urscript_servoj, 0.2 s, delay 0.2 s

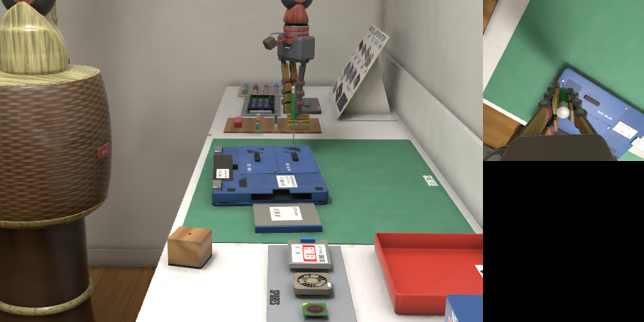R joints -20 30 31 77 0 43 -29, 631 222 137, -1 0 -100, 76 -65 0, 13. Torso joints 299. Base. Camera 939 -1522 511, -24 93 -28, 97 25 -1
servoj([-0.3520, 0.5197, 0.5395, 1.3430, 0.0015, 0.7420, -0.5137])
rq_move(230)
set_torso([0.299])
set_base([0.000, 0.000, 0.0000])

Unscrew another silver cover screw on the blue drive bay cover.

servoj([-0.3494, 0.5142, 0.5422, 1.3493, 0.0087, 0.7347, 0.4587])
rq_move(255)
set_base([0.000, 0.000, 0.0001])
